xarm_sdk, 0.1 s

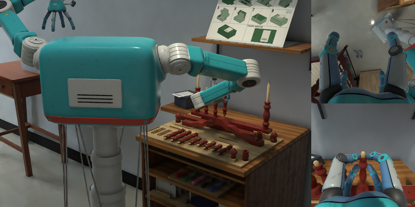R 490 -487 192, 82 -57 -3, -42 -57 -70, 26, tips 0 -19 122, 19 0 123, 0 20 122, -21 0 122. L 439 312 505, 0 0 -100, 0 -100 0, 126, tips 0 73 123, 73 0 123, 0 -73 123, -73 0 123. Base. Camera -1501 -368 746, 95 11 -30, 11 -99 -1
right.set_servo_cartesian([489.5, -487.0, 191.5, -92.3, -45.2, -123.4])
right.set_gripper_position(175)
right.move_thumb(0.0, -19.1, 122.5)
right.move_index(18.8, 0.0, 122.6)
right.move_middle(0.0, 20.3, 121.8)
right.move_ring(-20.9, 0.0, 122.1)
left.set_servo_cartesian([439.2, 311.9, 504.6, 179.9, 0.1, 0.0])
left.set_gripper_position(850)
left.move_thumb(0.0, 72.7, 123.1)
left.move_index(72.8, 0.0, 123.1)
left.move_middle(0.0, -72.8, 123.1)
left.move_ring(-72.8, 0.0, 123.1)
base.move(0.0, 0.0, 0.0)

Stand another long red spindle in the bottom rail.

right.set_servo_cartesian([489.4, -487.5, 186.1, -92.3, -45.3, -123.4])
right.set_gripper_position(75)
right.move_thumb(0.0, -10.8, 118.6)
right.move_index(6.7, -1.0, 117.5)
right.move_middle(1.0, 8.4, 116.2)
right.move_ring(-9.9, -1.0, 118.1)
left.set_servo_cartesian([439.5, 311.9, 504.5, 179.9, 0.2, 0.0])
